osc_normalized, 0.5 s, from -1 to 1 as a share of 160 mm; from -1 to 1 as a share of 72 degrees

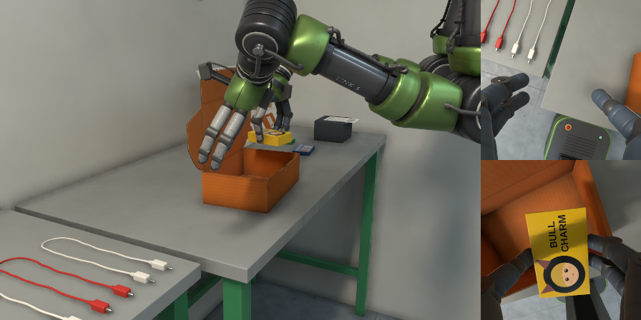R 507 -27 143, 14 -6 -99, -23 -97 3, 53, tips 0 -35 145, 12 34 147, -12 35 147. L 426 339 195, 42 8 -90, 24 -97 3, 69, tips 0 44 145, 12 -43 147, -12 -43 147. Base. Camera 39 954 387, 47 -84 -28, -87 -49 -1

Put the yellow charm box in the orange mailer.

[0.061, 0.375, -0.178, 0.014, -0.007, 0.165, 0.40, 0.000, 0.000, 0.000, 0.000, 0.000, 0.000, 0.000, 0.000, 0.000, -0.002, 0.004, -0.002, 0.000, 0.000, 0.000, -0.10, 0.000, 0.000, 0.000, 0.000, 0.000, 0.000, 0.000, 0.000, 0.000, 0.000, 0.000, 0.000]
